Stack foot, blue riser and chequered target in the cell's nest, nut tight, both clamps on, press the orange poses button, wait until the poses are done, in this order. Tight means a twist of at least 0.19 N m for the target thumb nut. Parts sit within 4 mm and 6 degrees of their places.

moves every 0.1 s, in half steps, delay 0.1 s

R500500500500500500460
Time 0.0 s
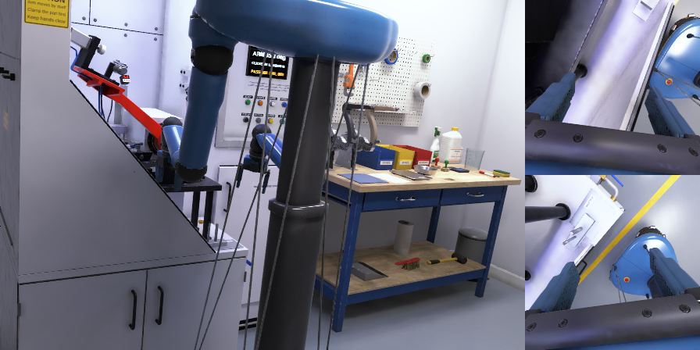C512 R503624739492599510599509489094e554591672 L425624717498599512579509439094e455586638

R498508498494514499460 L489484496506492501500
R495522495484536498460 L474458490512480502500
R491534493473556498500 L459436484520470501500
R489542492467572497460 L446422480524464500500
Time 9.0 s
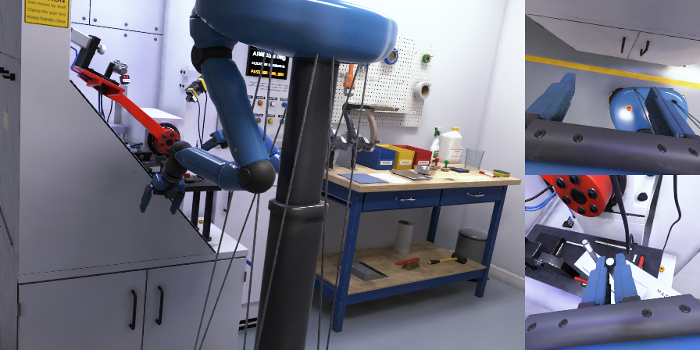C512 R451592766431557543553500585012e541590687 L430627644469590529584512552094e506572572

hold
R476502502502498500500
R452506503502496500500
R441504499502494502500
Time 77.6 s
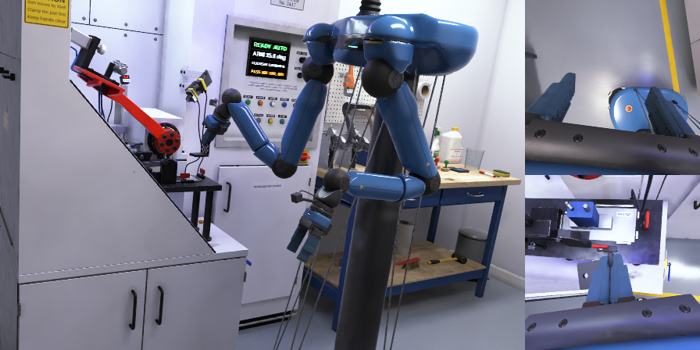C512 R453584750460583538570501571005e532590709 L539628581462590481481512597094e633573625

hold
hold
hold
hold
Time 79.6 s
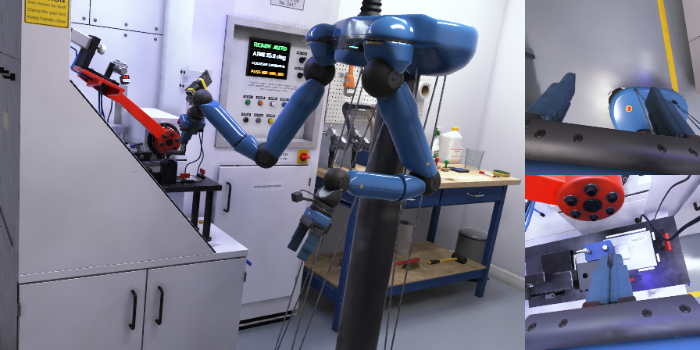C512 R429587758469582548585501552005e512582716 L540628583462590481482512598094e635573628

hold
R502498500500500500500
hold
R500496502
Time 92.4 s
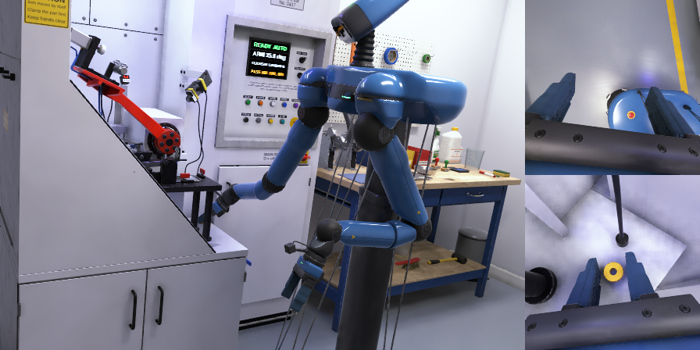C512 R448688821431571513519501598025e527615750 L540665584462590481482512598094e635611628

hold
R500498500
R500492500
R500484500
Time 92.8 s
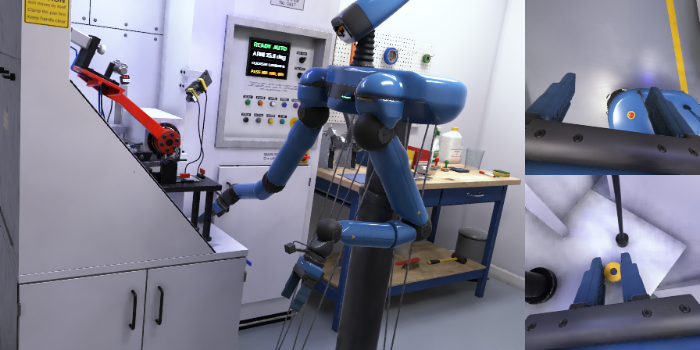C512 R448687821431571513519501598024e527615750 L540665584462590481482512598094e635611628

R500476500
R500472500
R500480500
hold
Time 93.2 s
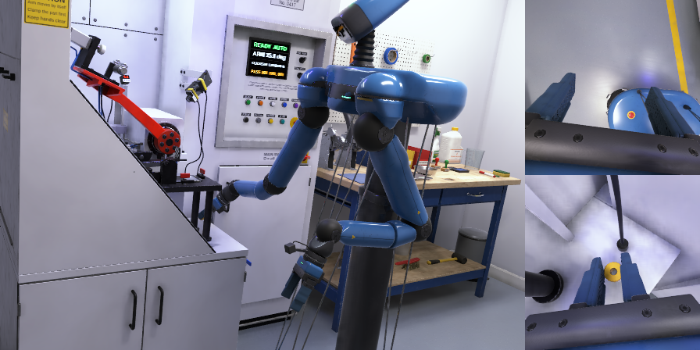C512 R448682821431571513519500598024e528616748 L540665583462590481482512598094e635611628

hold
hold
R500492500e500494500 L500494500e498494500
R500480500e500482500 L500482498e498482500
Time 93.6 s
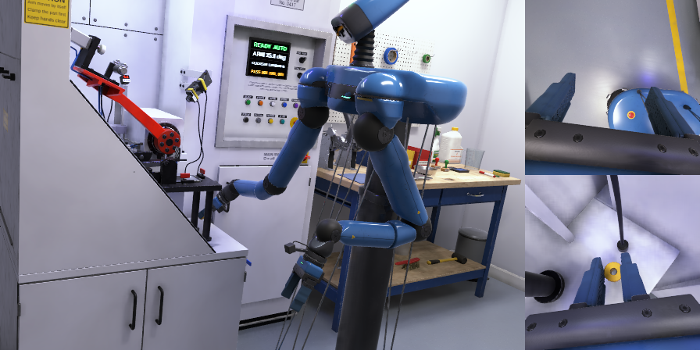C512 R448682821431571513519501598024e528616748 L540665584462590481482512598094e635611628

R500468500e500468500 L500468498e500468500
R500458500e502462498 L500458500e500460500
R500448500e503462495 L500448500e500458500
R502450498e503462495 L500450500e500460500
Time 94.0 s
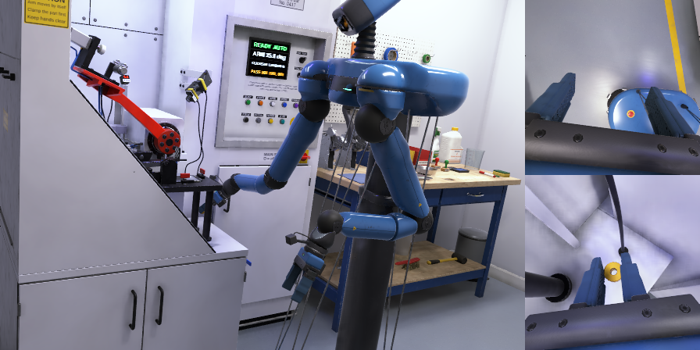C512 R447672821431571513519501598024e528608747 L539656583461590481482512598094e635602628

R502456498e502460498 L502458500e500460500
R500460500e500460500 L500462500e500460500
R498460502e500460502 L500460500e500460500
R500462502e498460502 L500462500e500460500
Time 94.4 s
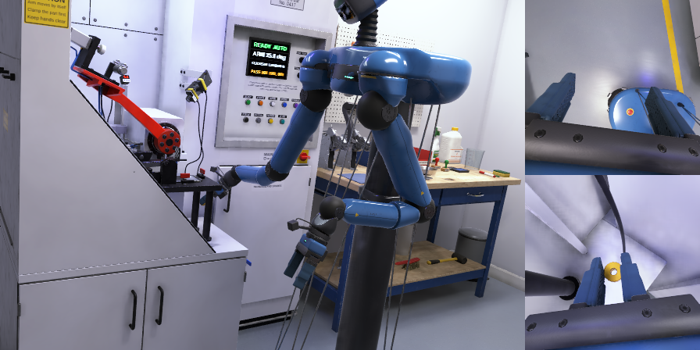C512 R448663821431571513519501598024e528599747 L539646583462590481482512598094e635594628

R500462500e500460500 L500464500e500460500
R500462500e500460500 L500464500e500460500
R500458500e500460500 L500460500e500460500
R500458500e500460500 L502458500e500460500
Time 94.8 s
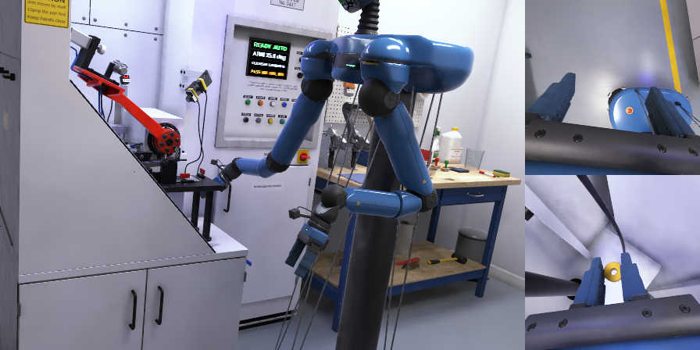C512 R447654821431571513519501598024e528590747 L539638583462590481482512598094e635585628

R502460498e500462500 L502460500e500460500
R500460498e500460500 L500462500e500460500
R500466500e498458502 L500466500e500460500
R500476500e497460505 L500476500e500464500
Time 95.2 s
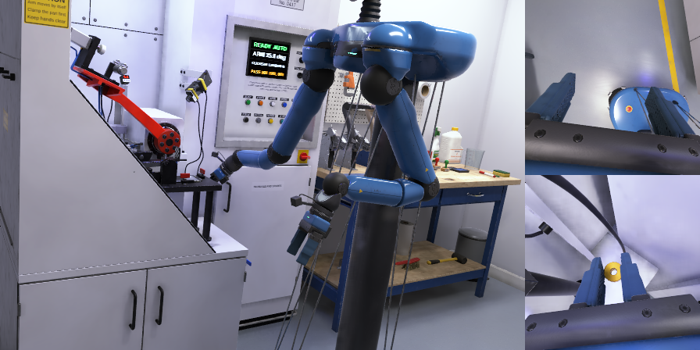C512 R447647820431571513519501598024e528584747 L540630583462590481482512598094e635578628

L500490500
hold
R500498500
hold
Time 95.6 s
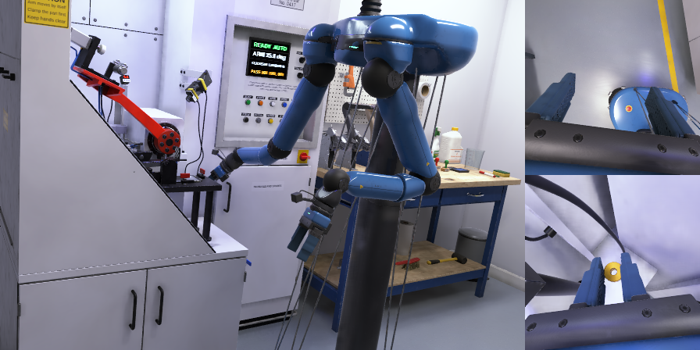C512 R448645821431571513519501598024e528579748 L540628583462590481482512598094e635573628

hold
R508490489513476494500
R517480475527452490500
R523472466534436487500
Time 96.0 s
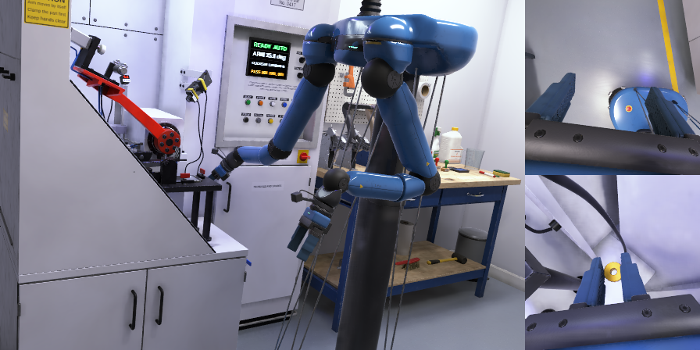C512 R449643818432572508501490599024e529580747 L539628583462590481482512598094e635573628

R527468462538426484500
R530466459542420482500
R532466459542416482500
R530466459540414482500
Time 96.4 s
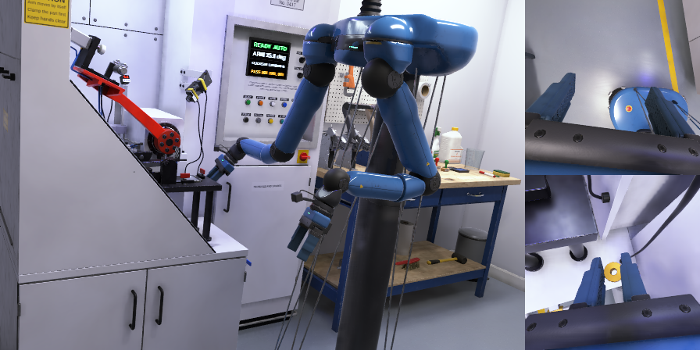C512 R456636809441581494444465575024e531582744 L540628583462590481482512598094e635573628

R530466459540414482500
R528466457540416482500
R526466456540416482500
R520466455538414482500
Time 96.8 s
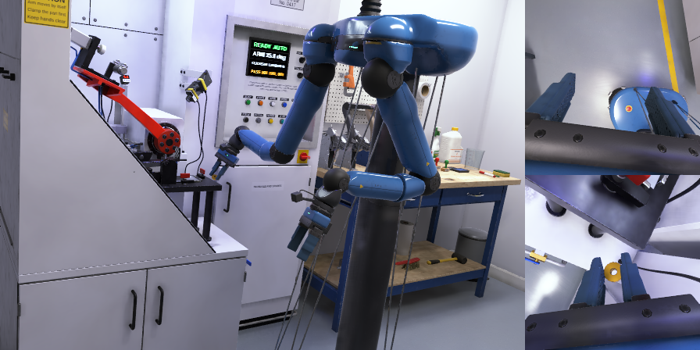C512 R462628800459590489409460513024e530583740 L540628583462590481482512598094e635573628

R515468453536412483500
R509468452536412481500
R505468453536414481500
R501468451536414481500
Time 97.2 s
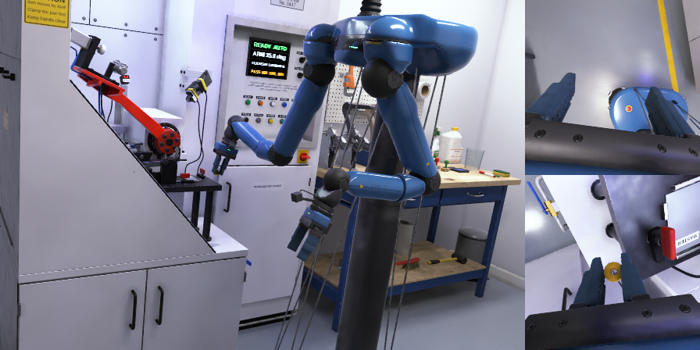C512 R465622791476597493416476452024e529584736 L540628583462590481482512598094e635573628

R497468450535414479500
R489466451533414477500
R483466452533414477500
R473466452533414477500
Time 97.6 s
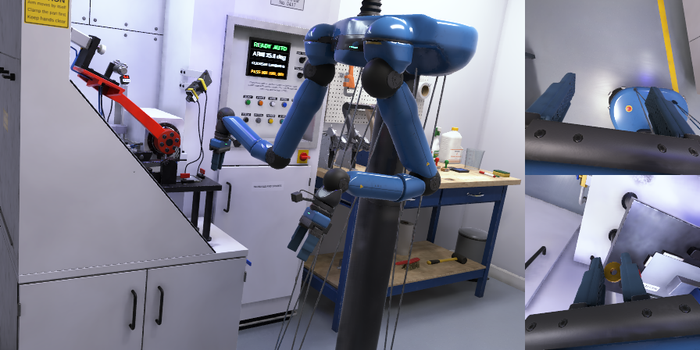C512 R463615780492599509463506407024e527586729 L540628583462590481482512598094e635573628

R464466451533414475500
R454466450532416473500
R448464447532416471500
R441460446530416469500
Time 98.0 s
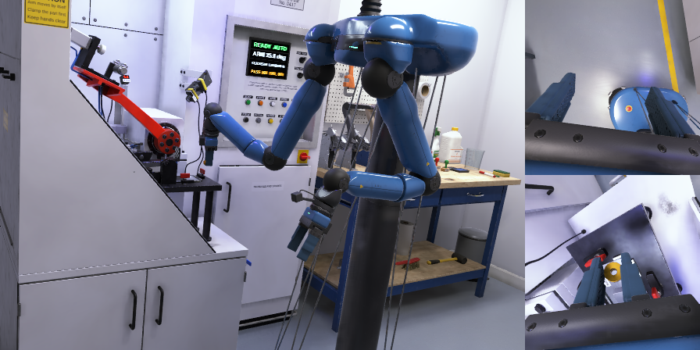C512 R453606768498594534538532413024e521586720 L540628583462590481482512598094e635573628

R437456447530416467500
R432456451529418465500
R427458456531420463500
R422464467529424465500
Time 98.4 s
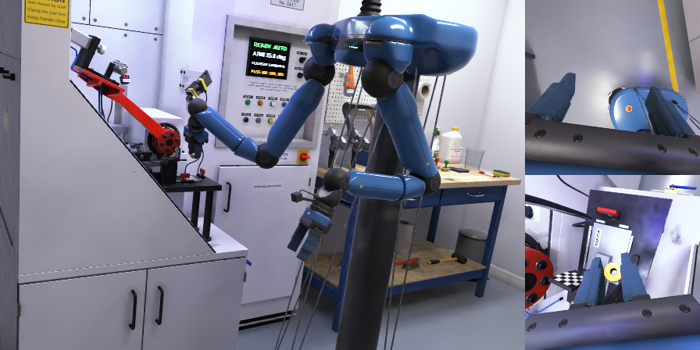C512 R438597757495584554588530462024e512583714 L540628583462590481482512598094e635573628

R420470478528430468500
R422480489526438470500
R427488499524446474500
R440494503521454479500
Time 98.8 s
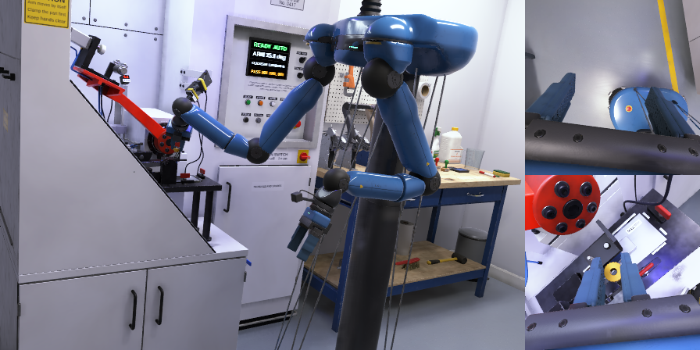C512 R423592753486576564599512507024e506579711 L540628583462590481482512598094e635573628

R452498505516464484500
R474500504509480491500
hold
hold
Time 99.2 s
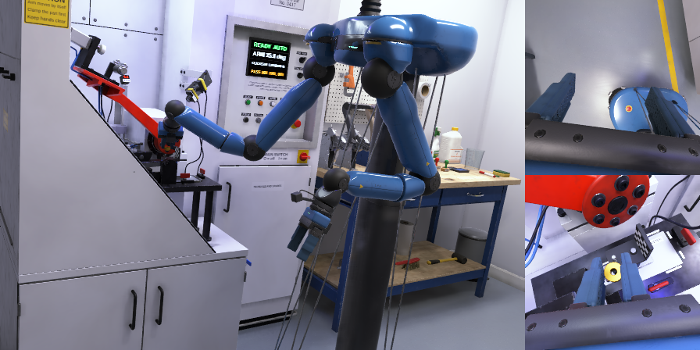C512 R414592754480571568596499529024e502577710 L539628583462590481482512598094e635573628

hold
R496506517
R493514531
R491516532
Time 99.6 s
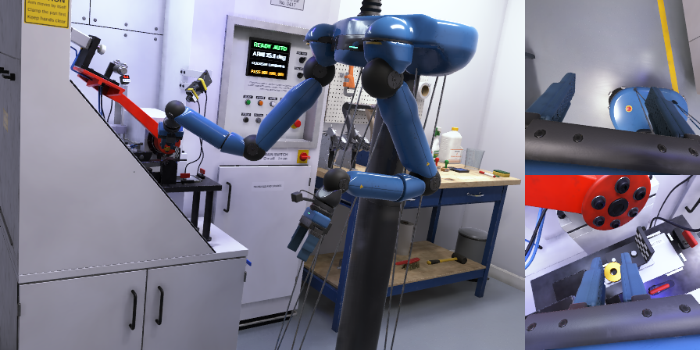C512 R414594757480571568596499529024e502576712 L540628583462590481482512598094e635573628

R492514526
R497514519
R499512510
R500508502500502500500
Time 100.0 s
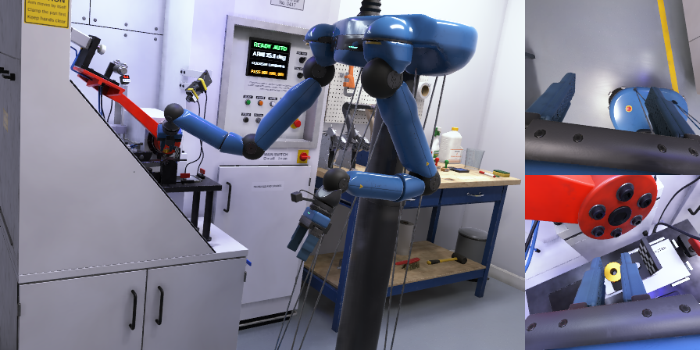C512 R412597762480571568596500529024e501576713 L539628584462590481482512598094e635573628

R500502500
hold
hold
R500502500
R500504500
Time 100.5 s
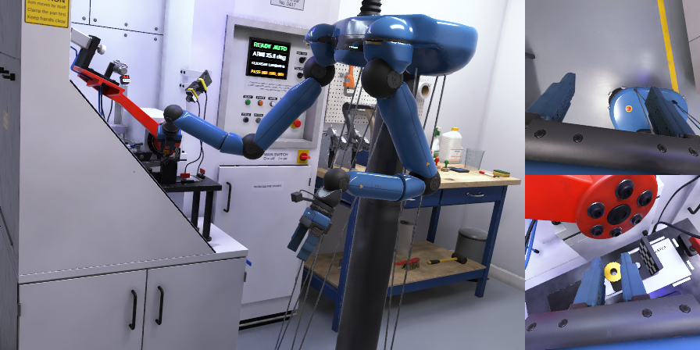C512 R412597762480571568596500528024e501576713 L539628583462590481482512598094e635573628

R500508500
R502510500
R502512500
R500510500
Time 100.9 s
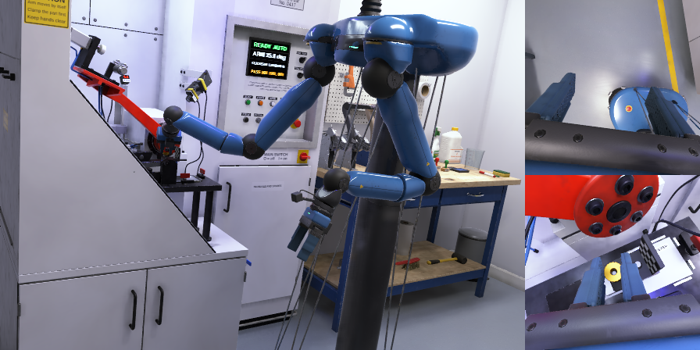C512 R412599762480571568596500528024e501576713 L540628583462590481482512598094e635573628

R500506500
hold
hold
R500502502500500500510
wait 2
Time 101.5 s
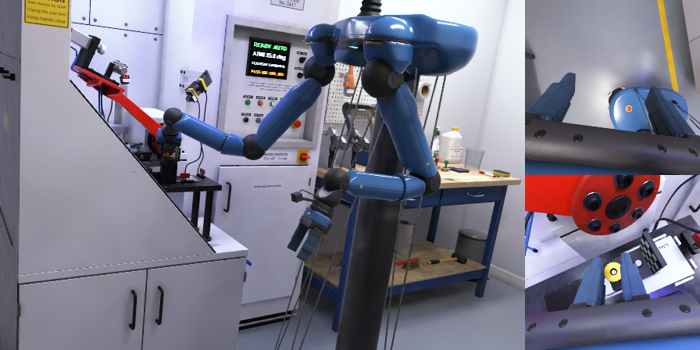C512 R412600762480571568596500528024e502576713 L540628583462590481482512598094e635573628

hold
hold
L500498500
R500500498490500498500
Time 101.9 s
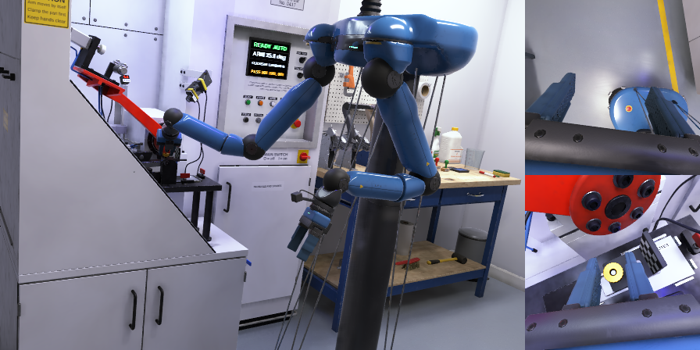C512 R412601762480571568596500528034e502576713 L539628583462590481482512598094e635573628

R501502496473500492500
R501506496456500488500
R501508496445500484500
R501506496441500483500
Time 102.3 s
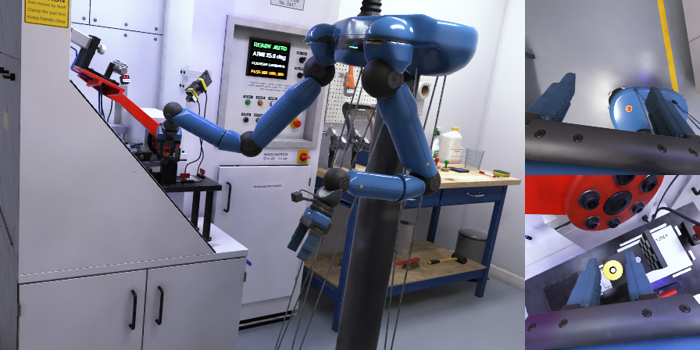C512 R413602761486586549596500528034e495571719 L540628583462590481482512598094e635573628

R501502496443500484500
R501500494449500485500
R501500494456500486500
R503498495468500491500
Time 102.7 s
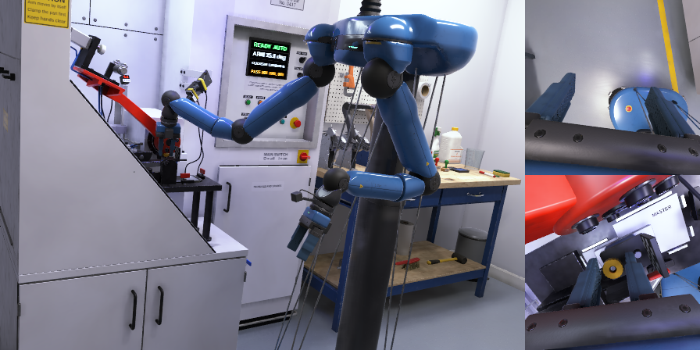C512 R413602760497599510596500528034e487561730 L539628584462590481482512598094e635573628

R502496498486500498500
R500498498496500501466
hold
hold
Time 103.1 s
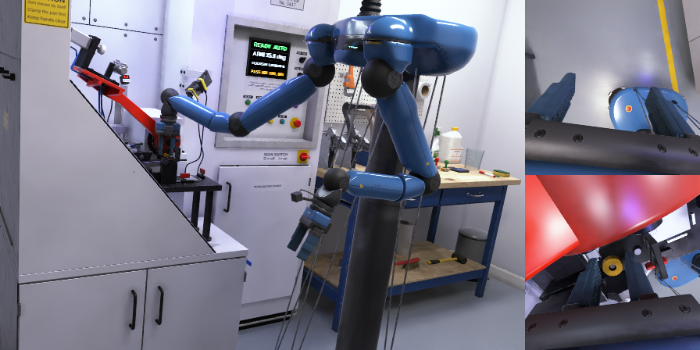C512 R413602759500600499596500528034e486559732 L540628583462590481482512598094e635573628

hold
hold
hold
R500500500500524500500
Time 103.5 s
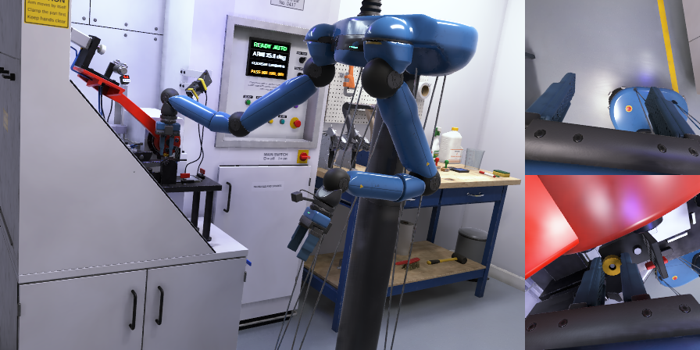C512 R413602759500600500596500528024e486559732 L540628583462590481482512598094e635573628

R500502500500568500500
R500502500502598500500
R500502500500606500500
R500502500500608500500
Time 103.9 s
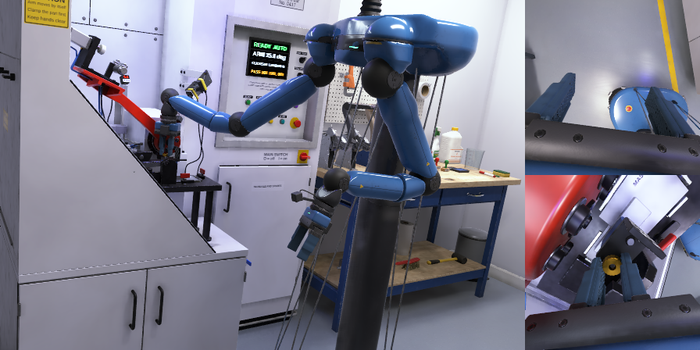C512 R413602759500600500593500464024e487559732 L540628583462590481482512598094e635573628

R500502500500608498500
R500502500500608498500
R500502500500608500500
R500502500500608500500
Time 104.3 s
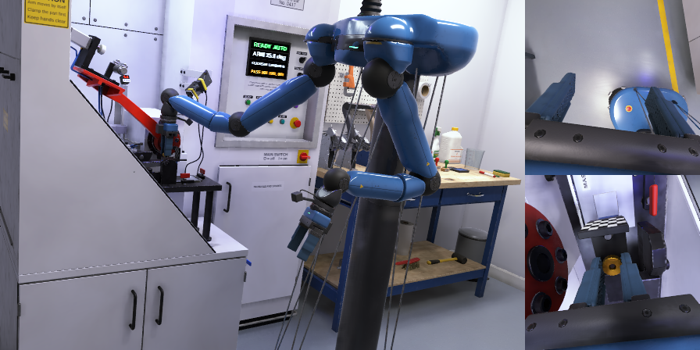C512 R413602759500600500537500407024e487559732 L540628583462590481482512598094e635573628

R500502500500610498500
R500502500500610500500
R500502500500608500500
R500502500500608500500
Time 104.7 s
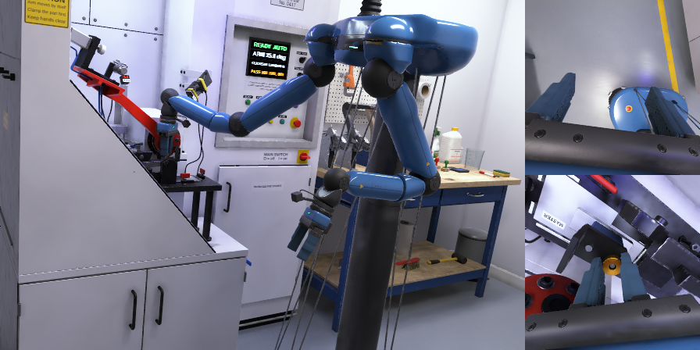C512 R413602759500600500465500406024e487559732 L540628583462590481482512598094e635573628

R500502500500608500500
R500502500500608500500
R500502500500608500500
R500502500500608500500
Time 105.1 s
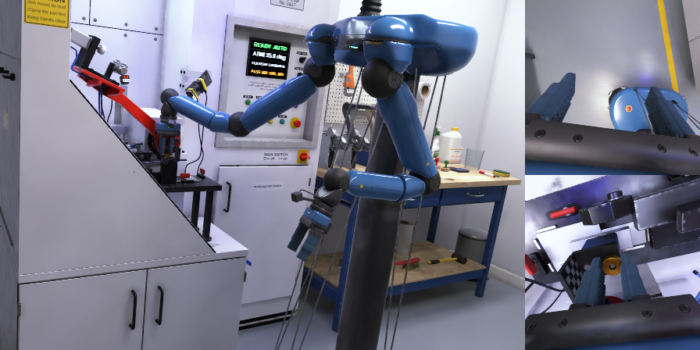C512 R413602759500600500404500472024e486559732 L540628583462590481482512598094e635573628

R500502500500608500500
R500502500500610500500
R500502500500608500500
R500502500500608500500
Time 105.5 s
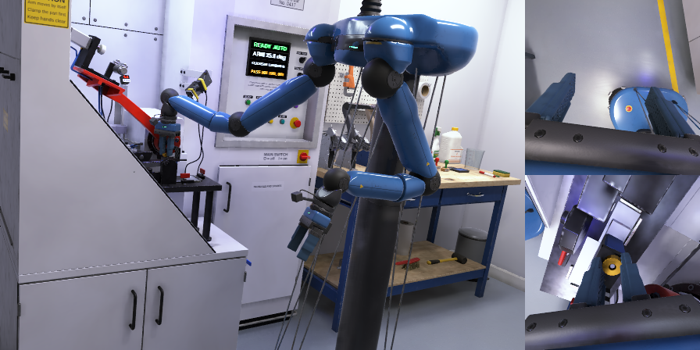C512 R413602759500600500410500543024e486559732 L540628583462590481482512598094e635573628

R500500500500608500500
R500500500500584500510
R500500500500540500500
hold
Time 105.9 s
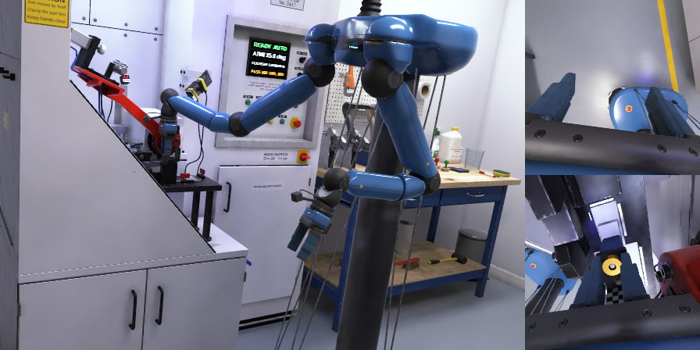C512 R413602759500600500458500591024e486559732 L540628583462590481482512598094e635573628

hold
hold
hold
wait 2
R500498500500450500500
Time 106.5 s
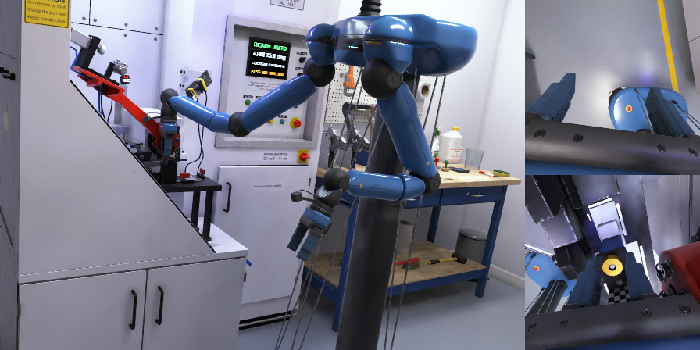C512 R413603759500600500458500591034e486559732 L539628583462590481482512598094e635573628

R500498500500400500500
R500498500500386500500
R500500500500384500500
R502500500500384500500
